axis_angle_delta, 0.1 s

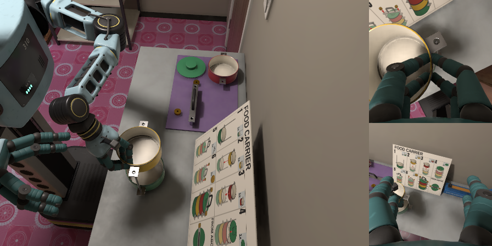R 371 -345 453, 87 17 -46, 25 -96 12, 112, tips 19 -66 131, 19 66 131, -19 66 131, -19 -66 131. L 414 -200 196, 46 -15 -88, -47 -87 -10, 0, tips 19 6 129, 19 -6 130, -19 -7 131, -19 6 130. Base. Camera 616 -524 916, -5 55 -83, 100 10 0

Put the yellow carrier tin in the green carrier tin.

right position: 0.0 0.0 0.0; rotation: -0.80 -0.60 -0.04 0.1
left position: 0.0 0.0 -1.7; rotation: 0.96 -0.27 -0.07 0.2; thumb: -0.1 -2.3 -1.5; index: 0.0 3.6 -3.0; middle: 0.0 3.8 -3.1; ring: 0.0 -3.5 -2.8
base: 0.0 0.0 0.0
